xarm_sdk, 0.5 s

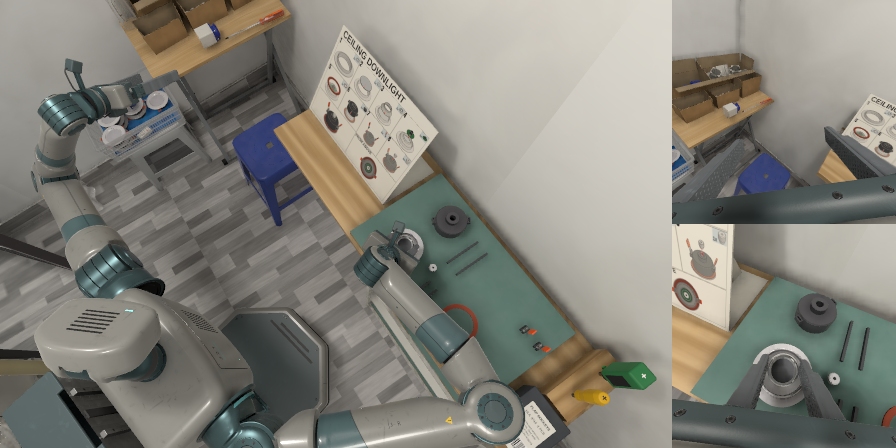R 627 -150 83, 57 5 -82, 9 -100 0, 48. L 457 575 313, 83 24 -51, 45 -82 35, 128. Base. Camera 312 -281 1141, 20 27 -94, 69 -72 -6
right.set_servo_cartesian([626.8, -149.5, 82.9, -179.8, -35.1, 4.9])
right.set_gripper_position(322)
left.set_servo_cartesian([457.3, 575.0, 312.9, 145.7, -52.2, 57.2])
left.set_gripper_position(850)
base.move(0.0, 0.0, 0.0)

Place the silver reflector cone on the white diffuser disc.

right.set_servo_cartesian([626.9, -149.6, 82.6, -179.8, -35.1, 4.9])
right.set_gripper_position(401)
left.set_servo_cartesian([457.3, 575.1, 312.8, 145.7, -52.3, 57.2])
base.move(-0.1, 0.1, 0.0)
